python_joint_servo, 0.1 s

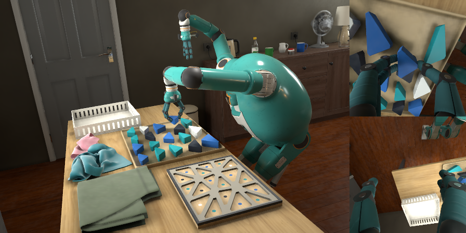R joints 84 130 -15 109 -45 115 120, 299 -401 1093, 0 0 -100, 0 100 0, 126, tips 0 -75 146, 12 74 147, -12 74 147. L joints 131 43 -84 101 -78 84 -79, 465 -10 835, 0 1 -100, -96 -27 0, 35, tips 0 27 145, 12 -26 147, -12 -26 147. Torso joints 321. Base. Camera 658 1480 1361, -12 -94 -33, -98 16 -9
right.servo_j([1.469, 2.278, -0.260, 1.896, -0.778, 2.015, 2.091])
right.gripper.move(0.126)
right.move_thumb(0.000, -0.075, 0.146)
right.move_index(0.012, 0.074, 0.147)
right.move_middle(-0.012, 0.074, 0.147)
left.servo_j([2.280, 0.746, -1.470, 1.760, -1.361, 1.462, -1.381])
left.gripper.move(0.035)
left.move_thumb(0.000, 0.027, 0.145)
left.move_index(0.012, -0.026, 0.147)
left.move_middle(-0.012, -0.026, 0.147)
torso.move(0.321)
base.move(0.000, 0.000, 0.000)

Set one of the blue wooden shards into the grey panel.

right.servo_j([1.469, 2.277, -0.262, 1.899, -0.780, 2.014, 2.091])
left.servo_j([2.253, 0.927, -1.473, 1.917, -1.366, 1.454, -1.331])
left.gripper.move(0.020)
left.move_thumb(0.000, 0.018, 0.143)
left.move_index(0.012, -0.019, 0.145)
left.move_middle(-0.012, -0.019, 0.145)
